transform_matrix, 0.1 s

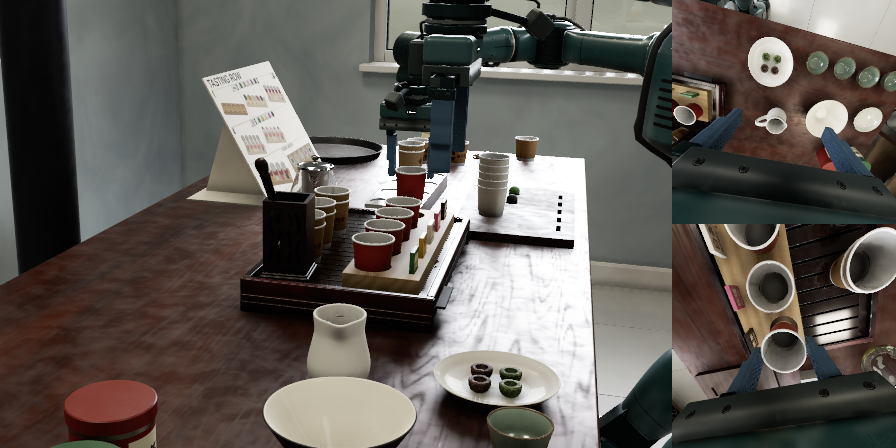R 520 -199 148, -1 -1 -100, 100 0 -1, 58. L 381 387 301, 0 0 -100, 0 100 0, 110. Base. Camera 264 1299 476, 24 -93 -27, -97 -26 2
right matrix: -0.002 1.000 -0.009 0.520 1.000 0.002 -0.007 -0.199 -0.006 -0.009 -1.000 0.148; gripper: 0.058
left matrix: -1.000 -0.001 0.000 0.381 -0.001 1.000 0.001 0.387 0.000 0.001 -1.000 0.301; gripper: 0.110
base: 0.000 0.000 0.000

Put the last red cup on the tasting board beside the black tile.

right matrix: -0.001 1.000 -0.002 0.520 1.000 0.001 -0.004 -0.200 -0.004 -0.002 -1.000 0.137; gripper: 0.057
left matrix: -1.000 -0.001 0.000 0.381 -0.001 1.000 0.000 0.387 0.000 0.000 -1.000 0.301
